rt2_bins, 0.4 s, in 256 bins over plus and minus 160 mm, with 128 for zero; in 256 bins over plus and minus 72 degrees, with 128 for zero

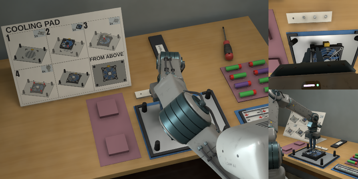R 516 310 47, 1 -1 -100, 35 -94 1, 17. Base. Camera -353 355 1181, 64 5 -77, 7 -100 -1

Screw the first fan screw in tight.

0 128 128 128 128 128 140 203 128 128 128
